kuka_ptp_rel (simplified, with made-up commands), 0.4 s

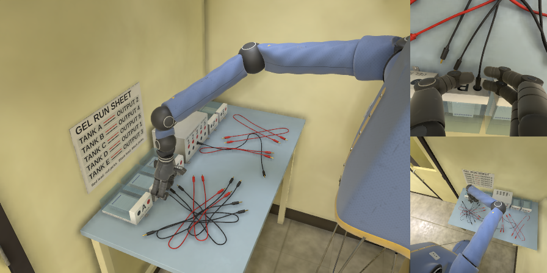R joints 79 13 -104 79 -68 -13 56, 822 42 49, 11 1 -99, -15 99 0, 17, tips 0 -20 159, 15 19 160, -15 19 160. Torso joints 904. Base. Camera 136 843 1016, 43 -71 -55, -86 -51 -2

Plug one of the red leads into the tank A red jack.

PTP_REL {A1 2.38, A2 4.46, A3 -0.26, A4 7.29, A5 -3.34, A6 1.35, A7 21.97}
GRIP(16.9)
